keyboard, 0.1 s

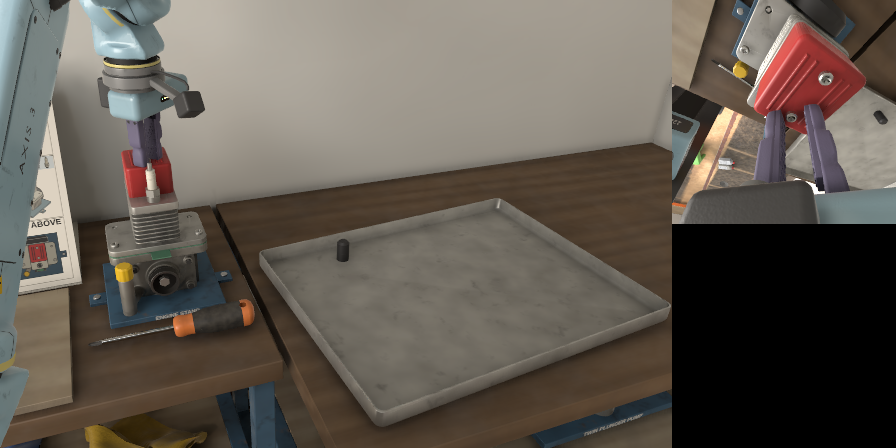R -230 301 718, -1 100 0, 39 0 92, 16. Base. Camera 507, 1 48 88, 100 -3 0

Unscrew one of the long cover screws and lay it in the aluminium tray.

> a1 e12 x1
